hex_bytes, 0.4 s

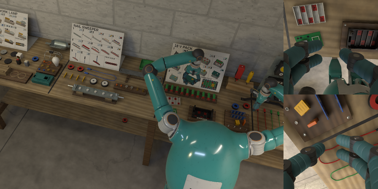R 828 1320 1045, 0 100 0, 61 0 79, 15, tips 0 -17 145, 12 16 147, -12 16 147. L 390 1228 1168, 0 100 0, 97 0 -23, 23, tips 0 21 145, 12 -20 147, -12 -20 147. Base. Camera 1485, 5 76 65, 100 -6 0

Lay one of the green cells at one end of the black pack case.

800800800800800800E11800800800800800800800800800A83541B758017EF7FED0A800800800800800800800800800800800800
